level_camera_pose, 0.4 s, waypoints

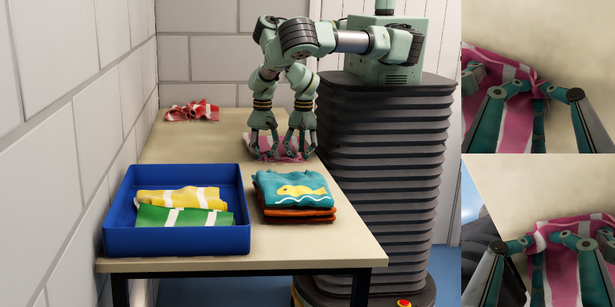R 234 486 1474, 0 100 0, -77 0 64, 30, tips 0 -18 147, 27 14 146, -19 9 147. L 103 486 1472, 0 100 0, -64 0 -77, 23, tips 0 15 147, 19 -10 147, -19 -10 147. Base. Camera 506, 0 31 95, 100 -1 0
R558622619500600500423500564030t500500500i500500500m500500500 L526621618500600500436500423023t500500500i500500500m500500500 B500500500

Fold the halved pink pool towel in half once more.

R558622619500600500423500564023t500505499i501502501m507498500 L526622618500600500436500423005i493504499m507503499
